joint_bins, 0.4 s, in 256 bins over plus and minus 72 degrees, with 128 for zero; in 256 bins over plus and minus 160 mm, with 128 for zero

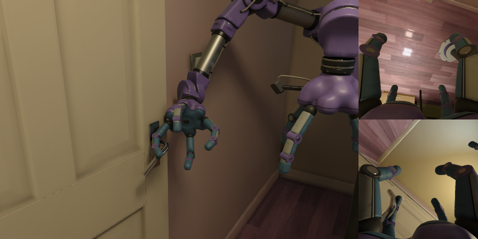R joints -63 147 79 78 55 29, 798 -386 1038, 79 52 -34, 37 5 93, 122, tips 0 -70 179, 70 0 178, 0 71 179, -69 -14 178. L joints 81 -23 24 46 -134 138, 748 -35 1101, 0 0 -100, -40 -92 0, 195, tips 0 110 179, 110 0 179, 0 -110 179, -110 0 179. Camera 1430 135 1404, -72 -61 -33, -64 77 0

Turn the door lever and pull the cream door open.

128 128 133 140 137 108 159 128 128 128 128 128 128 128 128 128 127 134 128 128 128 128 128 128 128 255 128 128 128 128 128 128 128 128 128 128 128 128
